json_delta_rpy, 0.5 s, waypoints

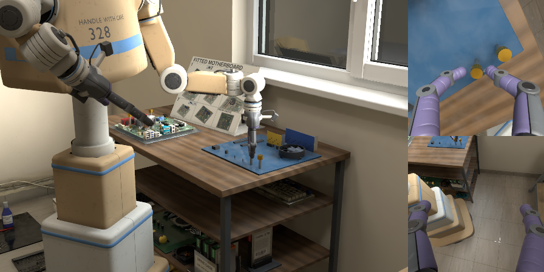R 324 -312 369, 19 74 -65, 93 -35 -12, 126, tips 0 -74 146, 0 74 147. L 362 399 54, 0 0 -100, 43 -90 0, 27, tips 0 22 146, 0 -22 146. Base. Camera 921 -1224 651, -39 87 -30, 91 41 -1

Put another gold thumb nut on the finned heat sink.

{"right": {"position": {"x": 0.1, "y": -0.1, "z": -0.1}}, "left": {"position": {"x": -0.1, "y": 0.9, "z": -2.2}, "rotation": {"roll": 0.0, "pitch": -0.2, "yaw": 0.6}, "grip": 0.15, "thumb": {"thumb_x": 0.0, "thumb_y": -5.0, "thumb_z": 0.0}, "index": {"index_x": 0.0, "index_y": 4.0, "index_z": 0.0}}, "base": {"forward": -0.2, "left": -0.1, "turn_left": 0.0}}
